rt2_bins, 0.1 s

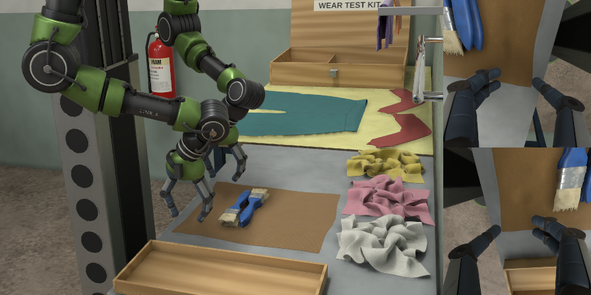R 167 -141 843, 0 0 -100, 100 0 0, 50, tips 0 -35 146, 12 31 147, -12 32 147. L 173 101 843, 0 1 -100, -100 1 0, 50, tips 0 33 146, 12 -34 147, -12 -35 147. Base. Camera 628 -1185 1405, -32 89 -34, 95 32 -5

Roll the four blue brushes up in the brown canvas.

0 128 128 127 128 128 128 179 128 128 128 128 128 128 128 128 128 128 128 127 128 128 128 178 128 128 128 128 129 128 128 128 128 128 128 128
